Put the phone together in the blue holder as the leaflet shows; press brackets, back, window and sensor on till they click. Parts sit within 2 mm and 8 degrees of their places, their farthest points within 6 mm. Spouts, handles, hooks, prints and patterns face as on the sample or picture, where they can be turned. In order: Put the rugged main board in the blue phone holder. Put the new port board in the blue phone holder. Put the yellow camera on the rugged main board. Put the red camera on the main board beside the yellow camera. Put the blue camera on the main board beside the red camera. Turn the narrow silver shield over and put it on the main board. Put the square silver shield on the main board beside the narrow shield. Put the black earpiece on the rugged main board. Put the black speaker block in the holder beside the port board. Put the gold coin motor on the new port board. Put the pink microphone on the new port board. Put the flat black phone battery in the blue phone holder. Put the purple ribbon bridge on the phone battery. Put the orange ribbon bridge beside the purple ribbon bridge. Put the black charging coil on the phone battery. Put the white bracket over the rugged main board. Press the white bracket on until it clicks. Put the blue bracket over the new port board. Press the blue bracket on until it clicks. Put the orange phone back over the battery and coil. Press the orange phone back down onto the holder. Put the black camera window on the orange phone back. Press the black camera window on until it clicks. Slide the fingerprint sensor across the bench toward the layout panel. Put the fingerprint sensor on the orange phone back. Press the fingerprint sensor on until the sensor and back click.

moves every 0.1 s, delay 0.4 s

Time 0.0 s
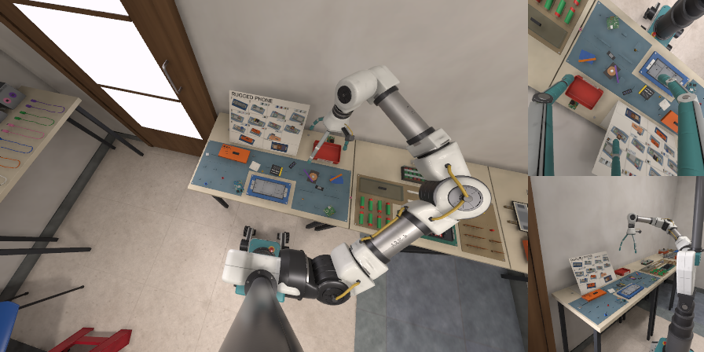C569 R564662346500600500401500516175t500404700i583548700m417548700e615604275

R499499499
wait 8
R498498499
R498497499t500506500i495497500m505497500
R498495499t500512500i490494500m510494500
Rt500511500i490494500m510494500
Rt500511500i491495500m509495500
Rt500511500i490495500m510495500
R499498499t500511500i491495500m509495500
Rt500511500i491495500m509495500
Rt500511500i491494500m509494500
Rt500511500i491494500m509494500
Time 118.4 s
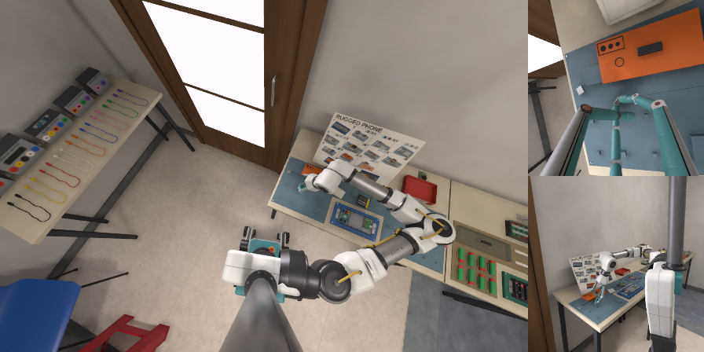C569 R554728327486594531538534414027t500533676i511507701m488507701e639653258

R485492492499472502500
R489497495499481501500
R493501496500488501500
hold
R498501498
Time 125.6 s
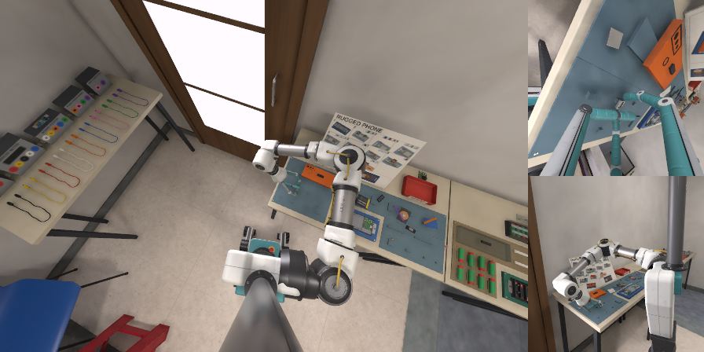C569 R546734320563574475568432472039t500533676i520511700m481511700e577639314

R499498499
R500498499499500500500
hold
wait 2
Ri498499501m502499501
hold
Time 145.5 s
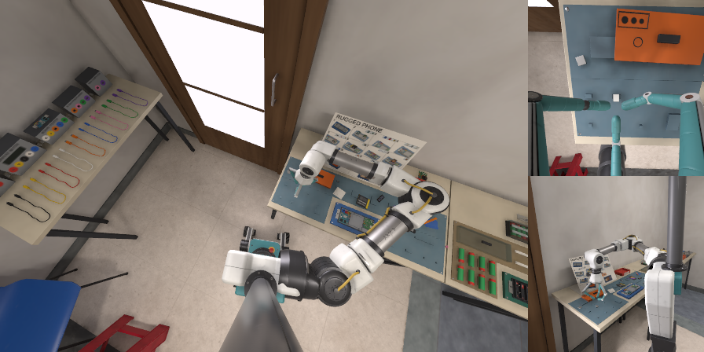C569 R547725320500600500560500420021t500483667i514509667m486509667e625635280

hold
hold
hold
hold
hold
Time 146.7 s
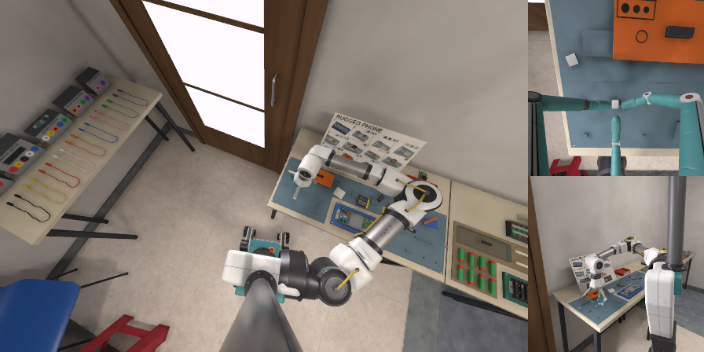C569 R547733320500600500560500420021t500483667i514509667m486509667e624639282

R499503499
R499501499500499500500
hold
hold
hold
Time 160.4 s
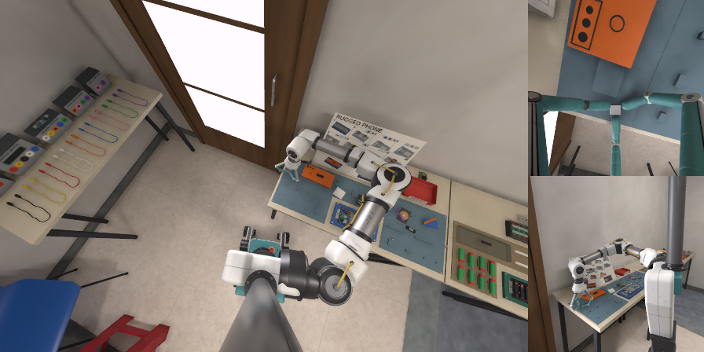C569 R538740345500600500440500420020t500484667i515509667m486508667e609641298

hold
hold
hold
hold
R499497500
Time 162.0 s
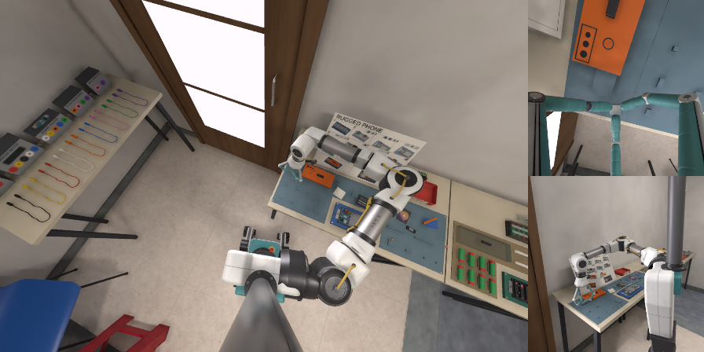C569 R543730341500600500438500422016t500487667i513508667m488507667e613637293

R553500438499507500500
R553500439499508499500
R553500439499508499500
R553500439499508499500
R552500439499507500500
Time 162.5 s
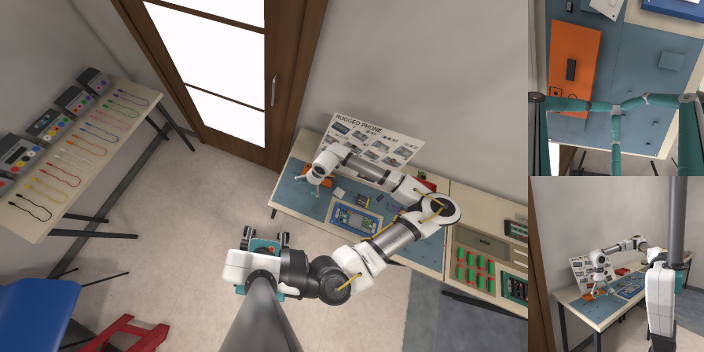C569 R563728320499600500431500428016t500487667i513508667m488507667e632637271

R552500440499507500500
R550500442499507499500e499540397
R543502450499506499500
R534504460499505499500
R521508474
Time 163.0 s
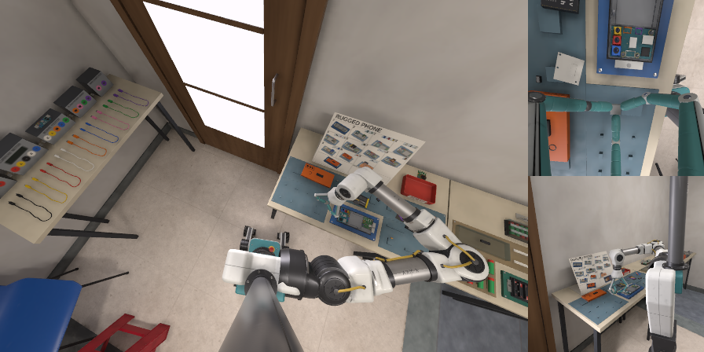C569 R585729296499600500423499436016t500487667i513508667m488507667e644646235

R511511485
R504509493
hold
hold
hold
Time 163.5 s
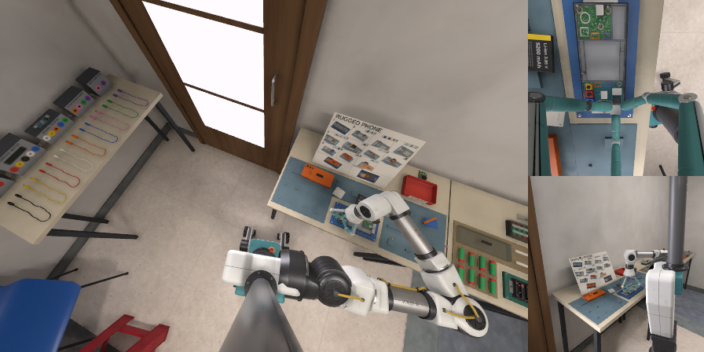C569 R599730278499600500419499441016t500487667i513508667m488507667e642658201

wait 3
R498502501
R499505502
R499507502500499500500
R499506501
R499505500
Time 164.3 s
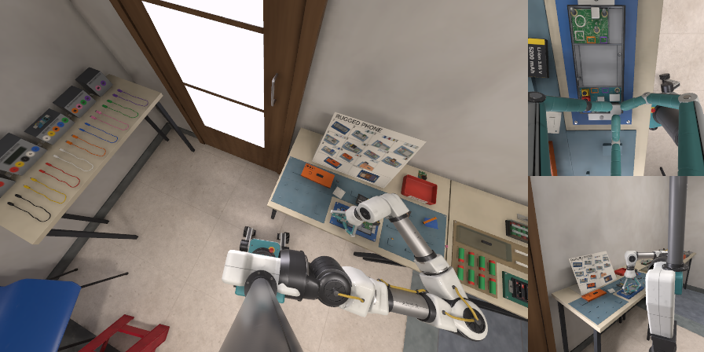C569 R600732277500600499419499442016t500487667i513508667m488507667e641658199

R498504499
hold
hold
hold
R499500499i499499500m500500501
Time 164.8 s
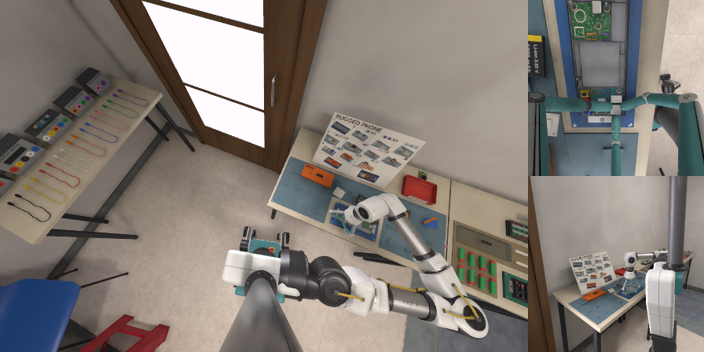C569 R600735278500600499419499441016t500487667i513508667m488507667e642658200

R499499499t500501500i500500501m500500501
Rt500499500i501501500m499501500
Rt500498500i502501500m498501500
R499497499
R499494500
R499492500
R498492500t500499500
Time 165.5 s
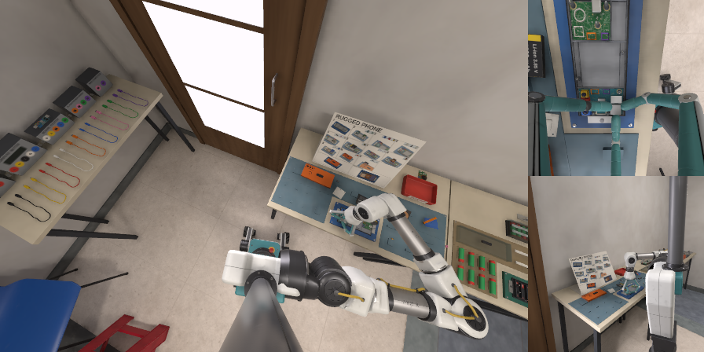C569 R600735278500600499419499441017t500486667i514508668m487507667e642658200

R498494499t500499501m499501501
hold
hold
hold
hold
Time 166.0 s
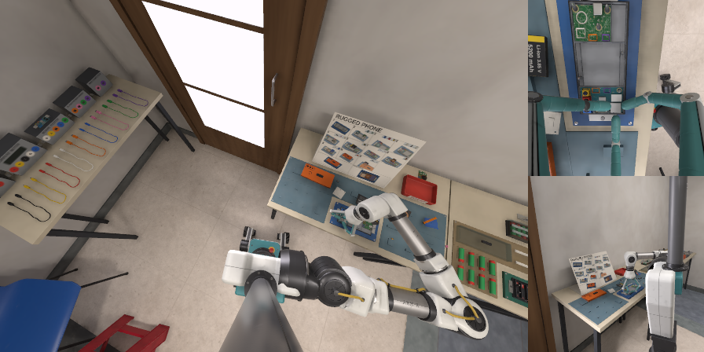C569 R600733278500600499419499441020t500484667i515509668m486508667e642658200

Rt500505500i495497500m504497500
R498499500
Rt500505500i495497500m504497500
Rt500505500i495497500m505498500
Rt500505500i495497500m505498500
R499499499t500505500i495497500m505498500
R499501499t500505500i495497500m504497500
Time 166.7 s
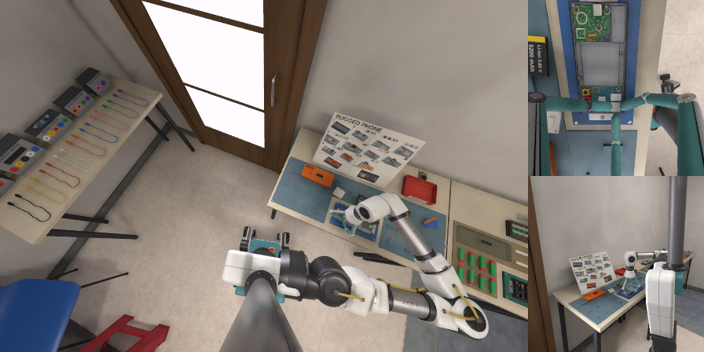C569 R600733278500600499419499441013t500487668i511507668m488506668e642658200

R499504499t500501499i498499499m501499499
R499507499t500503498i496497497m504498498
R499509499t500504498i496497497
R499509500t500504498m504498498e499504496
R499510499t500506497i493496496m507496496
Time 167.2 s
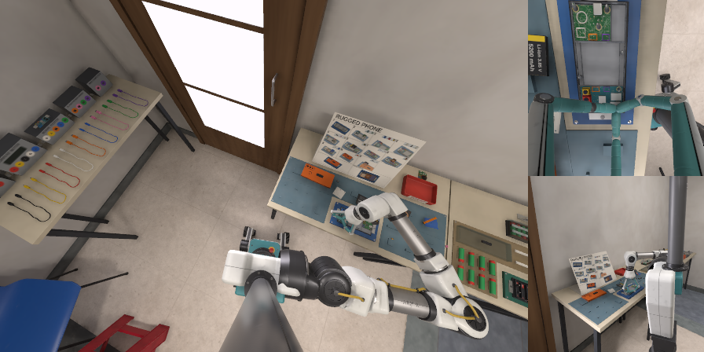C569 R600733278500600499419499441000t500494668i505503669m494503668e642658200

R499509499t500508496i489494494m510494494
hold
R499508499
hold
hold
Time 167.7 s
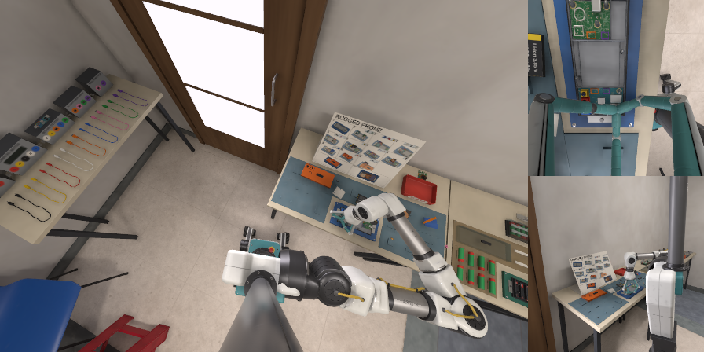C569 R600735278500600499419499441000t500496666i505503667m495503666e642658201

R499500499t500504499i492495497m507495497
R499493499t500493501i503501500m496501500
R499485500501497500500t500480502i516509501m484508501
R499478502501492500500t500477502i520511501m481511502
R498476506501481499500
R498480512501470499500
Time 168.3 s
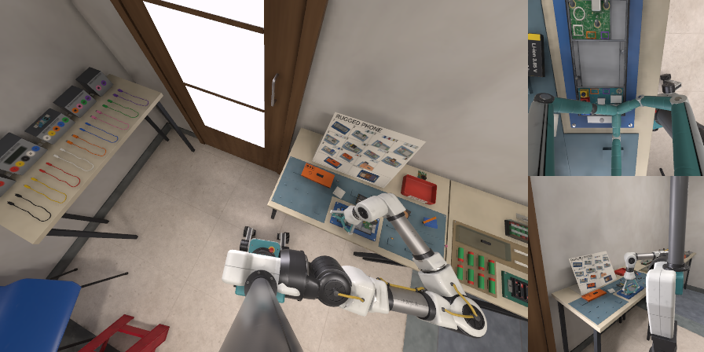C569 R601735278500600499419499441000t500496665i504503666m496503666e642659201

R499488518502461498500m498501500
R500493521502457498500
R500497523502456498500
R500498525502455498500
R500499526502455497500
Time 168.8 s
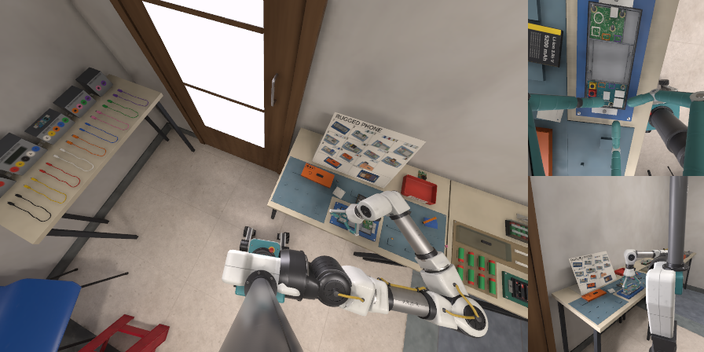C569 R600729280500600500430500428043t500472667i524514667m476514668e642657202

R500499525502455497500
R500499525502455496500
R500499525502455496500
R500499525501455496500
R499499525501455496500
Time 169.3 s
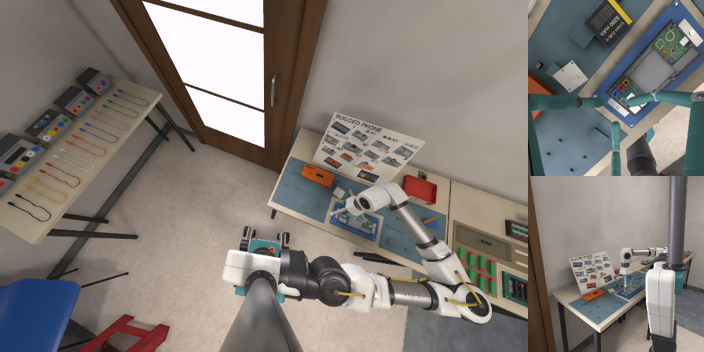C569 R601727289502600503484503401044t500471667i525514667m476514668e644653211

R500499525501455496500e501493518
R500498525501455495500e501492517
R500498525501455495500e501492517
R500499525501455495500e500492517
R500499525501456494500e499492517
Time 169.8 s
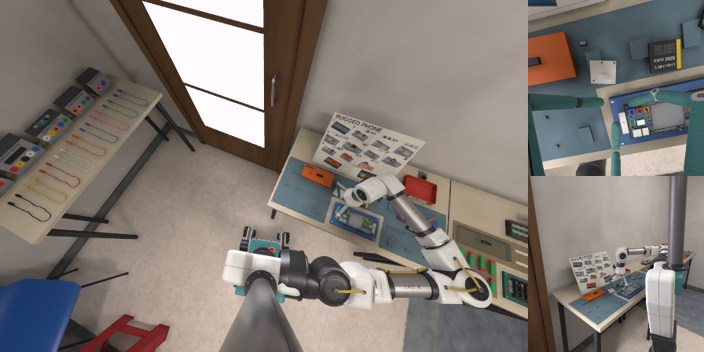C569 R601727300504600506545504411044t500471667i525514667m476514668e645650220

R500499524501456494500
R500499524500456494500
R500499525500455493500
R500499525500455493500
R500498525500455493500
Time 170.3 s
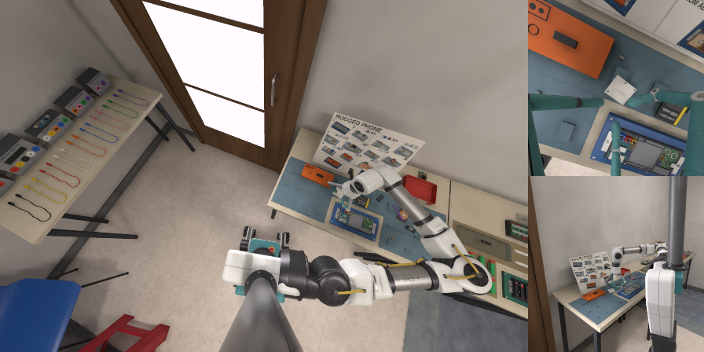C569 R602728310505599510589500454044t500471667i525514667m476514668e645647228

R500498525500455493500e498493516
R500498525500455492500
R500499525500456492500
R500499524499456492500
R500499524499457492500
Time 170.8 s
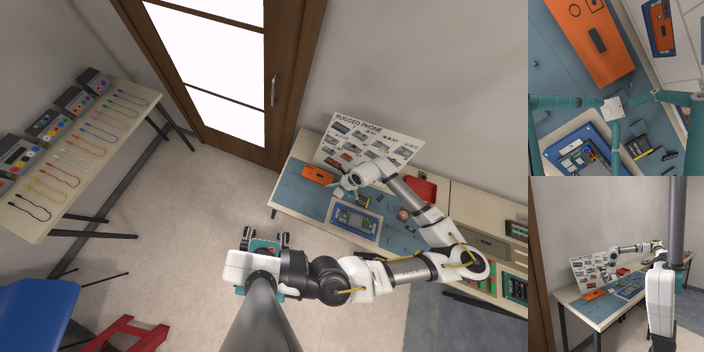C569 R603728321507599514599491514044t500471667i525514667m476514668e644645236

R500500523499459492500
R500504518500465493500
R500508512500473494500
R500511507500483496500
R500513504e500501503
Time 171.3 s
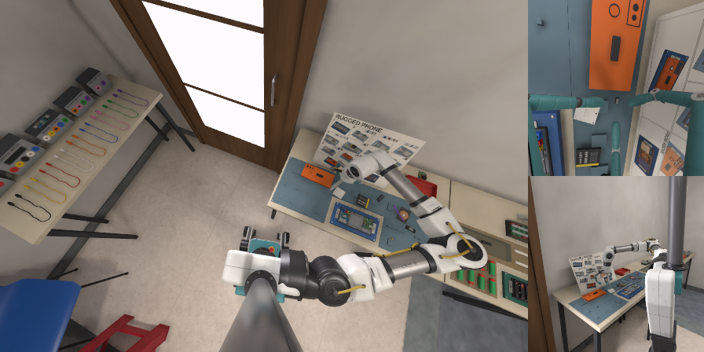C569 R603727331508598517571482568044t500471667i525514667m476514668e642642243

R500510502
hold
hold
hold
hold
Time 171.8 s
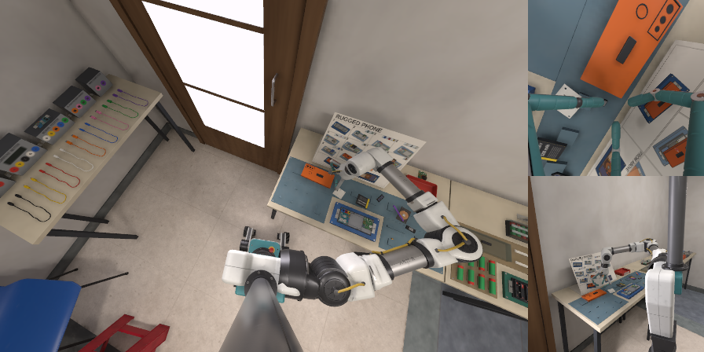C569 R604731337509598519541479589044t500471667i525514667m476514668e641642247

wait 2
R500503501
R501508502
R501511503
R501512503500499500500
R501510503
R500509502
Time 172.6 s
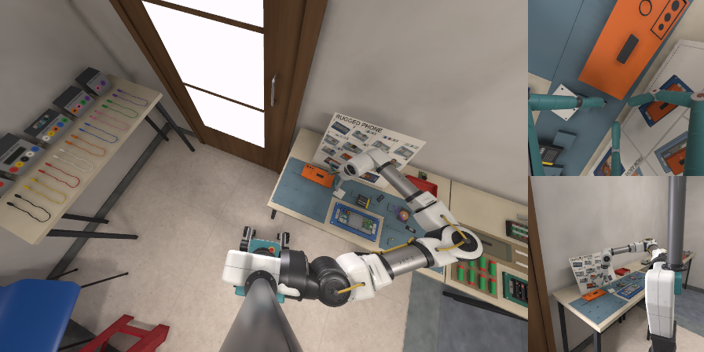C569 R604732337509598519541479589044t500471667i525514667m476514668e641642248

hold
R499502500
R503499500
R506499500
R510499500
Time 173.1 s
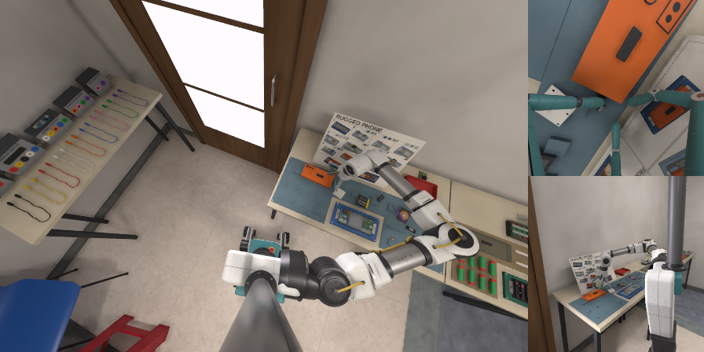C569 R605737338508598519540479589044t500471667i525514667m476514668e641643249

R512499500
R514498501
R514498501
R513498501
R511499500
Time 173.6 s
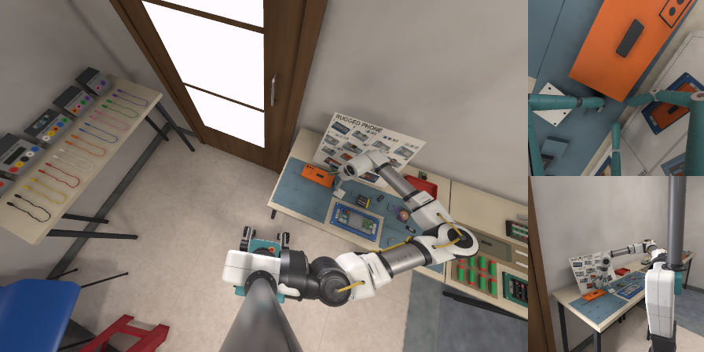C569 R607738338508598519540479589044t500471667i525514667m476514668e641643249

R507499500
hold
hold
hold
hold
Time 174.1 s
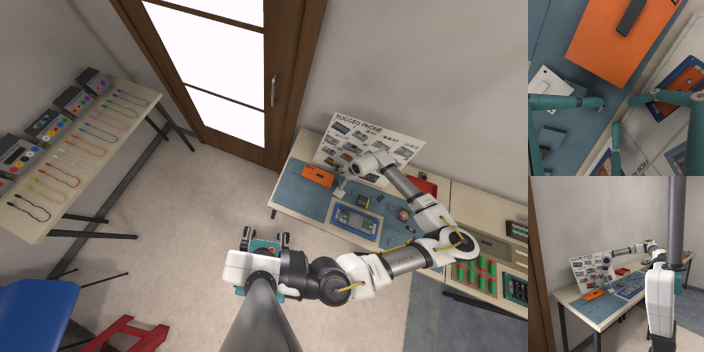C569 R612738339508598519540479589044t500471667i525514667m476514668e642644246

R499495498500503501500t500503500i498499500m503499500
R498491497500506502500t500508500i493496500m507496500
R499490496500515506500t500512500i490494500m510494500
R499492495500525511500t500511500i490494500m509494500e502500492
R500494494500533514500t500506497i493496496m507496496
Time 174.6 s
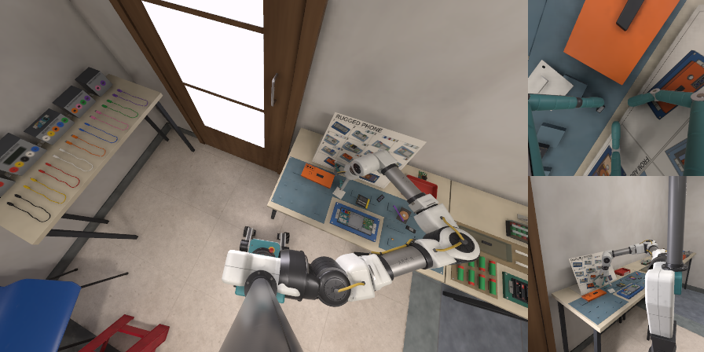C569 R613738339508598519540479589044t500471667i525514667m476514668e642644246

R500494494500538516500t500501500i499500500m501499500
R500495494499540517500t500503499i496498499m504498499
R501495494498540517500t500511495i488493494m512493494
R501496494497540517500t500501500i498499500m502499500
R501495494496540516500t500495503i505503503m495503503
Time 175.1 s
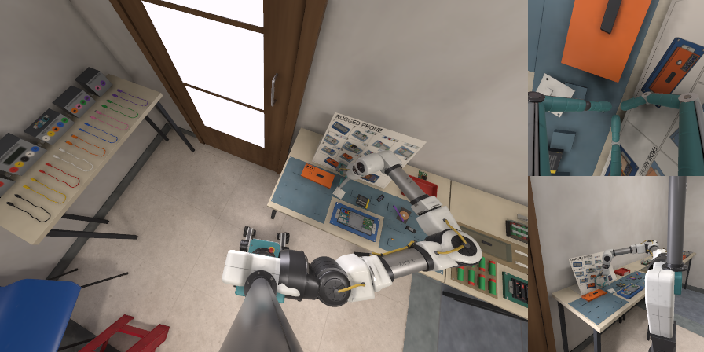C569 R613736338503598518561484577016t500486666i512507666m488507667e642644244

R500495493495540516500t500494504i506504504
R500495493493540517500
R500496493492540517500e502502490
R501496494491539517500
R500496494491536515500
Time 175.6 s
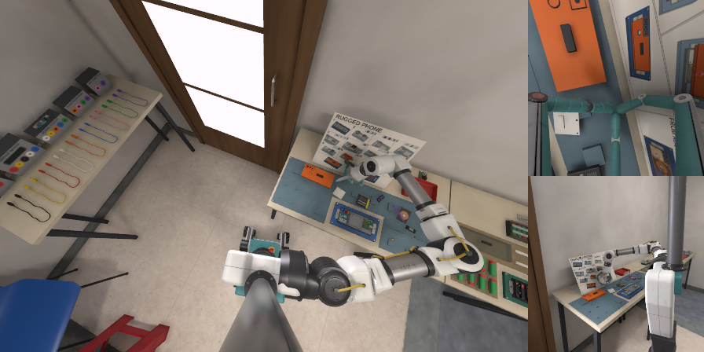C569 R613734336490598517594504533009t500488666i509505666m491505666e643647238

R500496495492532513500
R500497495493525510500
R500497497495518507500
R499498498
hold
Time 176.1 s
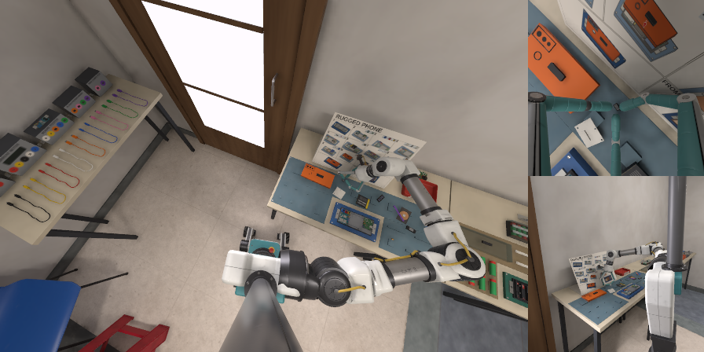C569 R612733333476596516594527478015t500486668i512507667m488507667e644648234

hold
hold
hold
hold
hold
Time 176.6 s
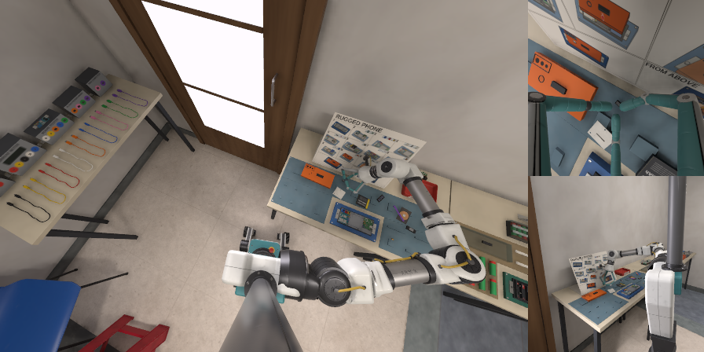C569 R612732332471594516582533454015t500486668i512507667m488507667e644648233

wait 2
R498502500501504500500
R497505500501507501500
R496509500501510501500
R496510501500509501500
R496511501500507500500
R496510501
R496507501
R497503500
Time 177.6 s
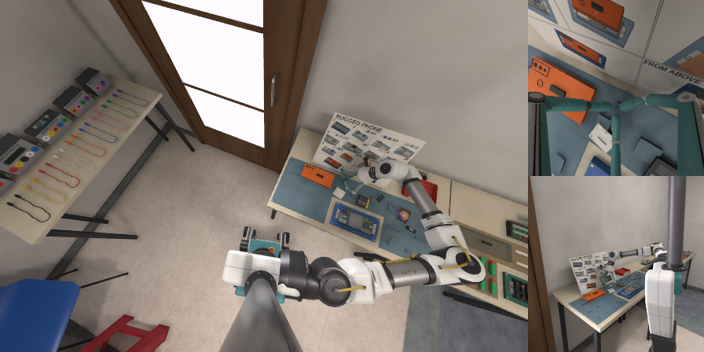C569 R612734333471594519579534449015t500486668i512507667m488507667e644649232

hold
hold
hold
Rt500505500i496498500m504498500
hold
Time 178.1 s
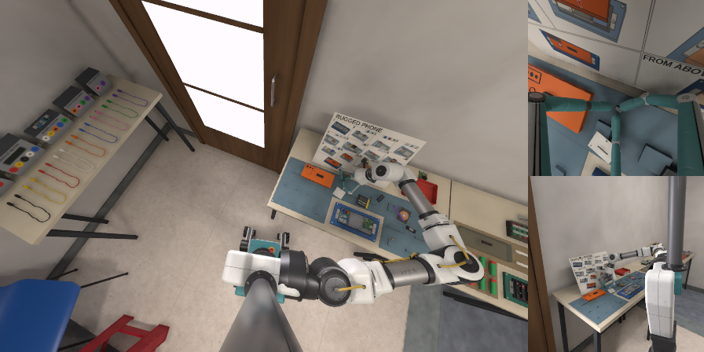C569 R611738333472594520576534445015t500486668i512507667m488507667e644650232

Rt500505500i496497500m504498500
Rt500505500i501500500m500501500
Rt500505500i500501500m500501500
Rt500500499i498500499m501500499
Rt500500499i496498499m503498499
hold
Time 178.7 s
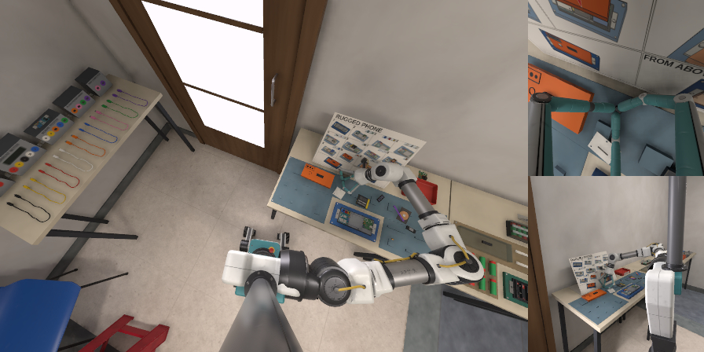C569 R611738333472594520576534445006t500492668i509505668m491505668e644650232

hold
hold
hold
hold
R499498499
